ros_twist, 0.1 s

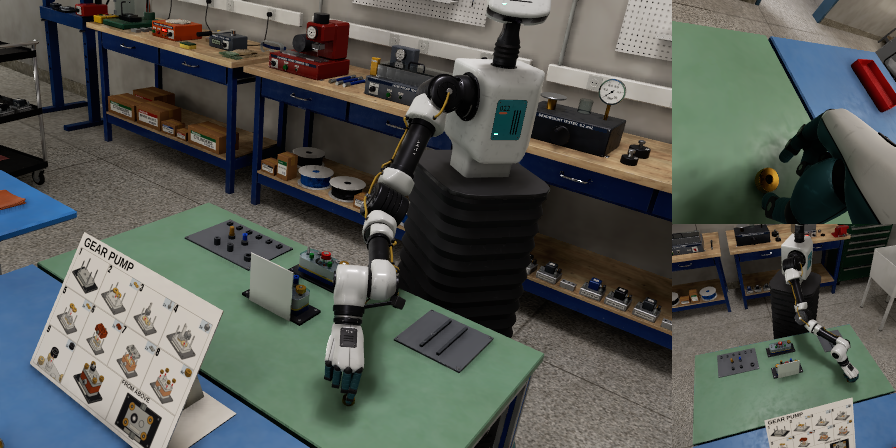R 532 -531 37, 0 0 -100, 96 -27 0, 21, tips 15 21 124, 15 72 126, 6 43 74, -10 40 66, -21 39 60. Base. Camera 1515 -910 905, -86 28 -43, 26 96 9

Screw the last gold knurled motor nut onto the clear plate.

twist: {linear: {x: -0.004, y: 0.006, z: -0.039}, angular: {x: 0.00, y: 0.00, z: 0.00}}
gripper: {position: 0.021}
thumb: {thumb_x: 0.000, thumb_y: 0.000, thumb_z: 0.000}
index: {index_x: 0.000, index_y: 0.000, index_z: 0.000}
middle: {middle_x: 0.000, middle_y: 0.000, middle_z: 0.000}
ring: {ring_x: 0.000, ring_y: 0.000, ring_z: 0.000}
little: {little_x: 0.000, little_y: 0.000, little_z: 0.000}
cmd_vel: {linear: {x: 0.000, y: 0.000}, angular: {z: 0.00}}
